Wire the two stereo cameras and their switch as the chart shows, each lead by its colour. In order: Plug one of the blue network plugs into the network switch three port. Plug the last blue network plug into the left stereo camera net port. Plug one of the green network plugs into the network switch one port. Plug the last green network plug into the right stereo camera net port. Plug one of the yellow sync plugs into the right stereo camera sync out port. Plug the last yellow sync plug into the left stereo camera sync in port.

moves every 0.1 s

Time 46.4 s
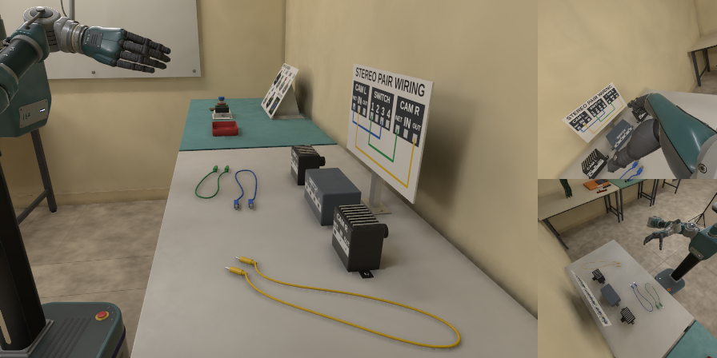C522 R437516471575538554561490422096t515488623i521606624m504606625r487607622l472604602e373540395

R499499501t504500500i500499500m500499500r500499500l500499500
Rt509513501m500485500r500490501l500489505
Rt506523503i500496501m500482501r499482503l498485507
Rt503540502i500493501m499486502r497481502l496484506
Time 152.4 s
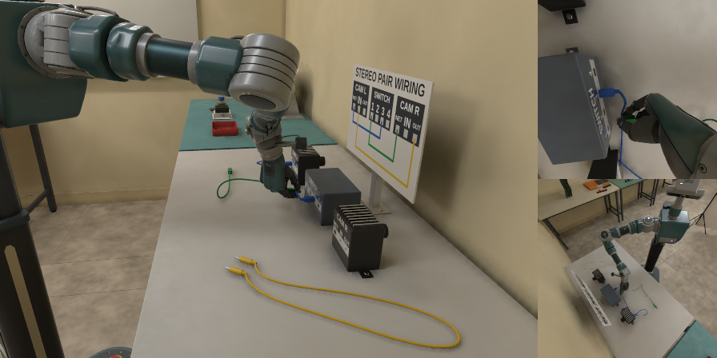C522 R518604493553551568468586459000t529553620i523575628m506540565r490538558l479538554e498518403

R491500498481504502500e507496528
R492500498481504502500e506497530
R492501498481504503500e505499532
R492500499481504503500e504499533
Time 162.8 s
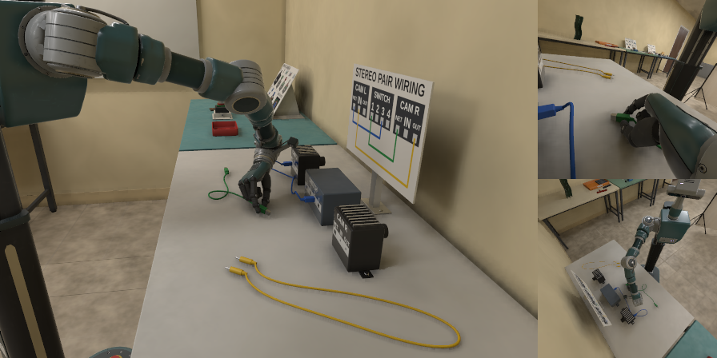C522 R496617483518584449438470428000t522551618i522575627m505540564r490538559l479538554e485533469

Rt509501499i499486499
Rt508503498i499487498
Rt505504497i499490498
Rt500503497i500493499
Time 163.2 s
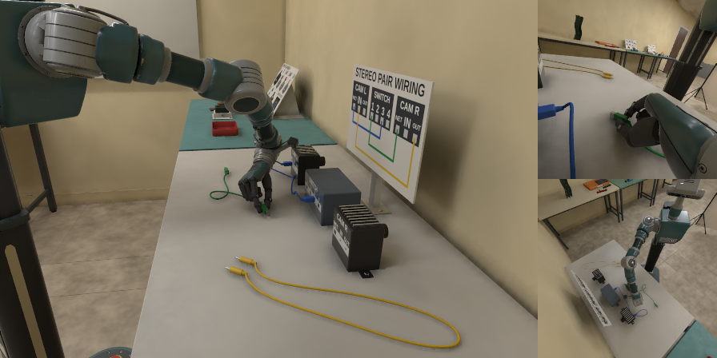C522 R496617483518584449438470428000t532548619i522569627m505540564r490538559l479538554e485533469

hold
hold
hold
hold
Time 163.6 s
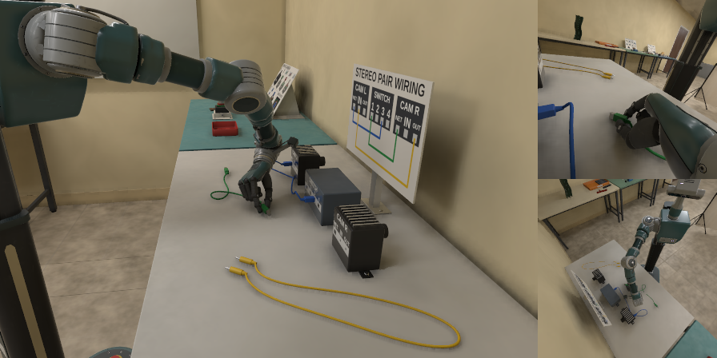C522 R496617483518584449438470428000t531547618i522568627m505540564r490538559l479538554e485533469

R499501499
hold
Rt495504498
Rt492503498
Rt490502497
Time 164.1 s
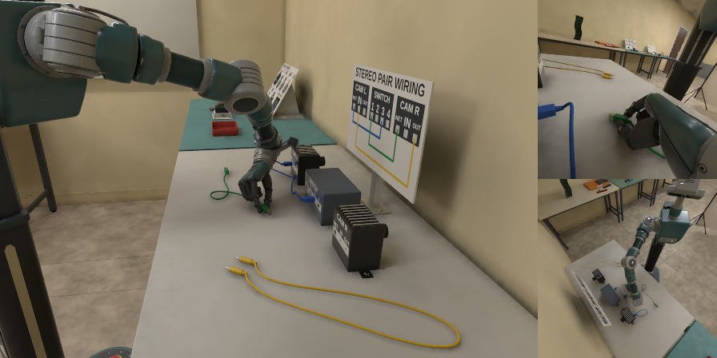C522 R496617483518584449438470428000t527547618i522568627m505540564r490538559l479538554e485533469

Rt492503496
Rt496503496
Rt501502496
Rt506500497i499495499
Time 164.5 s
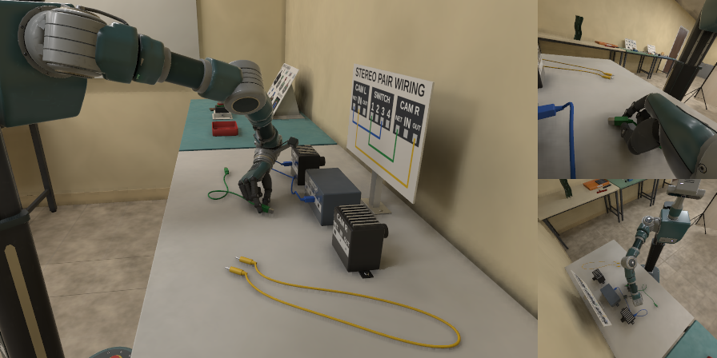C522 R496617483518584449438469428000t521546615i522568627m505540564r490538559l479538554e485533469

Rt509499497
Rt509499497
Rt506499497
Rt496499498i500494499
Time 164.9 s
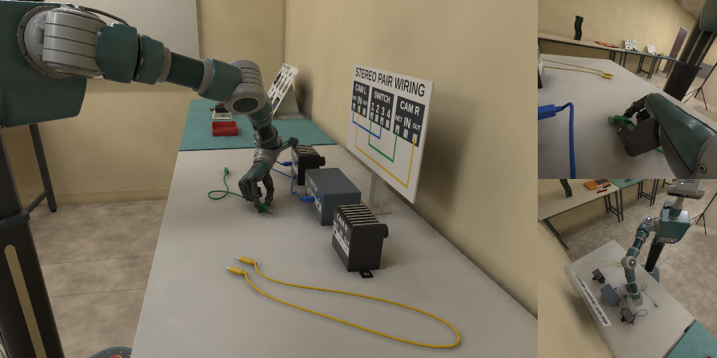C522 R496617483518584449438469428000t531545612i522568627m505540564r490538559l479538554e485533469

Rt492500499
R499497500t492500499i500495499
R499489501
R499482501502499498500t498500498i500496499
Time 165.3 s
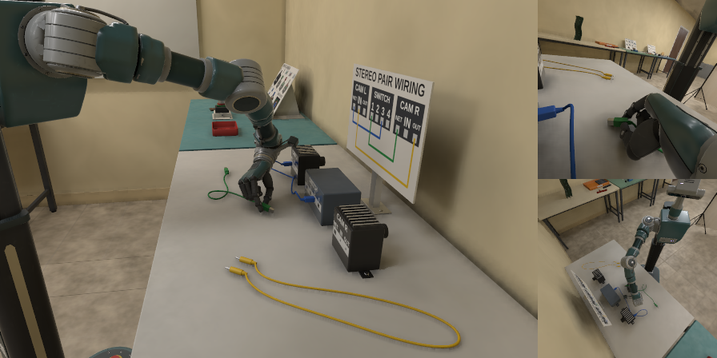C522 R496616483518584449438470428000t523544610i522565627m505540564r490538559l479538554e486532469

R499484501506496494500t501500497i499494499
R498489501509493491500t504499497i499492499
R498492501511492490500t505499496i499492498e511476490
R498493501512492490500t505501496
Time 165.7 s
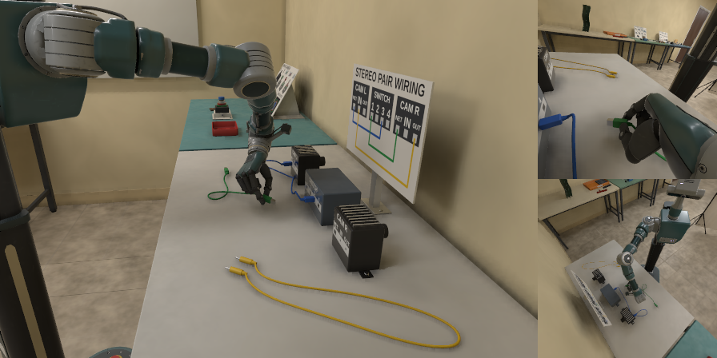C522 R496611484529586459441482421000t525541609i521561626m505540564r490538559l479538554e491522464

R498494501513491490500t502502496
R498495501513491490500
R498496501513491491500e509491481
R499496501514491491500e509495479
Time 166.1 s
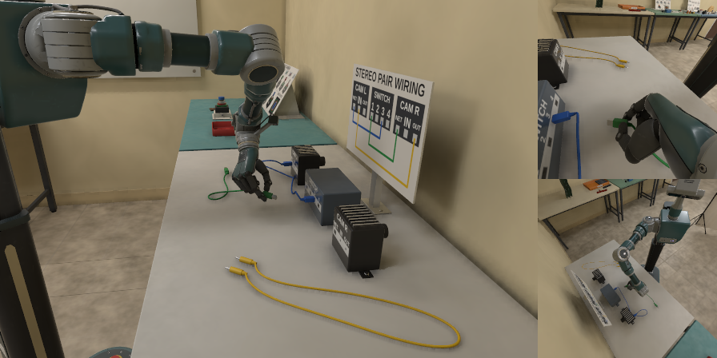C522 R497609485547586483452509412000t528540605i521559626m505540564r490538559l479538554e495515458

R499497501514491492500e508497479
R499497501514491492500e508498476
R499498500515491492500e507502476
R499498500515491493500
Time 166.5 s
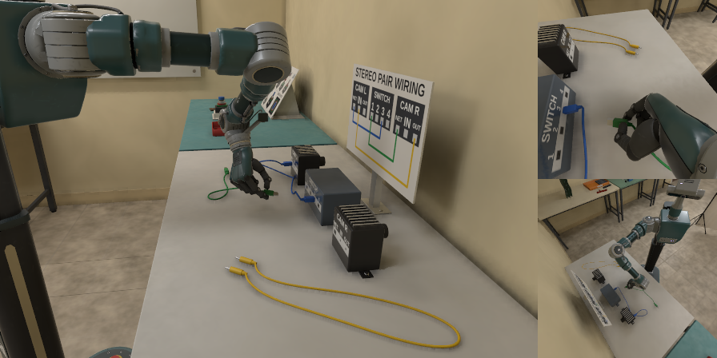C522 R498608487557582505465530411000t528540605i521559626m505540564r490538559l479538554e498514448

R499498501515491494500
R500498502515491494500
R500499501515490494500e505506470
R500499501516490495500
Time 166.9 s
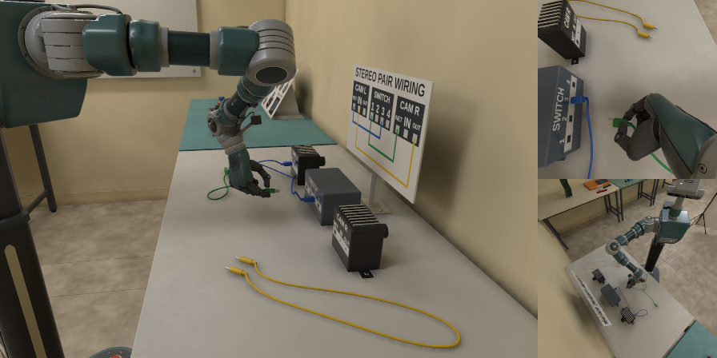C522 R498607488562573530480552417000t528540605i521559626m505540564r490538559l479538554e500514438

R501499500516491496500
R501498502516491496500
R501499502516491496500
R501500502516490497500
